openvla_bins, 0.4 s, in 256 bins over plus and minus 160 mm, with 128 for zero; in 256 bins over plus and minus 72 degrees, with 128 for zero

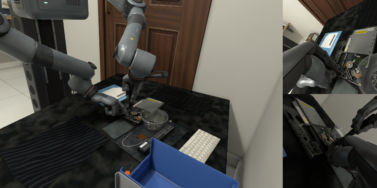R -127 110 783, 19 94 28, 98 -15 -16, 0, tips 35 77 94, 29 110 121, 6 40 65, -13 37 60. L -42 17 731, -17 87 46, 31 49 -82, 7, tips 17 -34 123, 24 -57 124, 6 -59 124, -14 -43 56. Base. Camera 960, 7 -90 -44

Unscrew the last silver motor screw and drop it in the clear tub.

128 128 128 128 128 128 0 128 128 128 128 129 127 128 128 128 128 128 128 128 130 129 127 130 128 0 128 128 128 128 128 128 128 128 128 128 128 128 128 128 128
